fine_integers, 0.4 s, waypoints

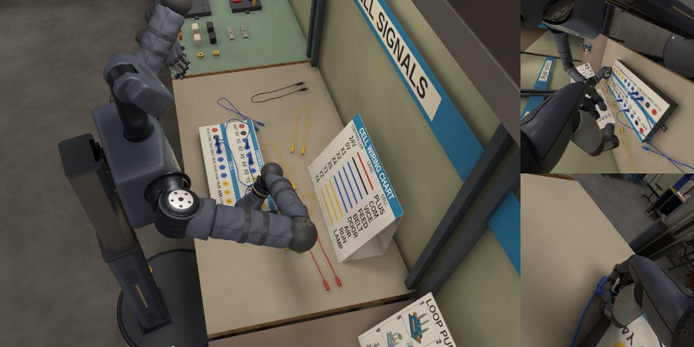R 314 -118 24, 1 -4 -100, -98 -19 0, 0, tips 17 37 107, 20 49 108, 7 44 74, -10 41 66, -22 39 59. L 300 420 291, 51 -25 -82, 40 91 -3, 14, tips 18 -27 106, 17 -67 108, 7 -44 74, -10 -41 66, -21 -39 59. Base. Camera -10 -879 1385, 26 55 -79, 91 -42 1
31440,-11775,2430,24008,-19862,508,0,1732,3735,10684,2013,4917,10801,667,4378,7437,-974,4053,6582,-2172,3939,5924,29957,42010,29070,5140,25005,-2022,1355,1756,-2683,10650,1731,-6689,10781,664,-4387,7418,-979,-4071,6596,-2091,-3945,5945,0,0,0

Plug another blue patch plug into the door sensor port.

31439,-11775,2391,23999,-19858,520,0,1822,4044,10451,2046,4648,10527,667,4378,7137,-974,4053,6432,-2072,3939,5775,29961,42022,29066,5140,25005,-2025,1350,1789,-2642,10684,1695,-6671,10782,663,-4319,7359,-985,-4101,6611,-2107,-3951,5927,0,0,-1
